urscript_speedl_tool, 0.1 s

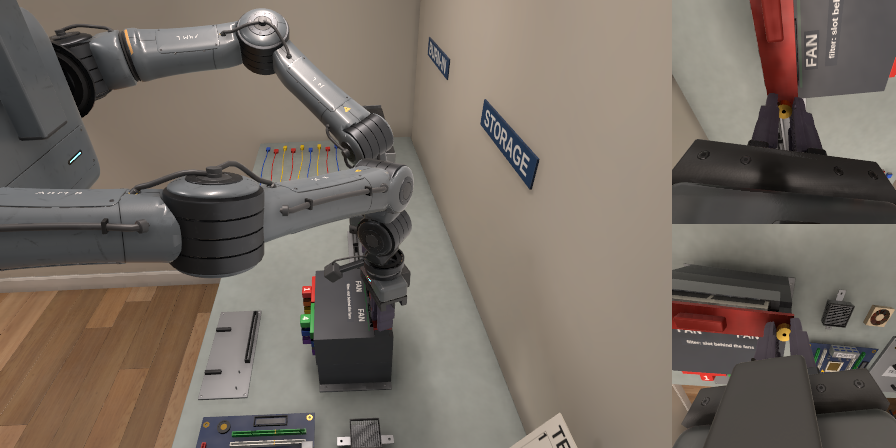R 61 614 556, 0 100 0, 32 0 -95, 17. L 57 615 739, 0 100 0, -96 0 26, 17. Base. Camera 806, -2 58 82, 100 4 0

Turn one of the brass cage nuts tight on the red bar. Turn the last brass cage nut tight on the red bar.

speedl(in_tool([0.000, 0.000, 0.000, 0.00, 0.00, 0.00]), a=5) # right
rq_move(182) # right
speedl(in_tool([0.000, 0.000, 0.000, 0.00, 0.00, 0.00]), a=5) # left
rq_move(168) # left
set_base([0.000, 0.000, 0.00])
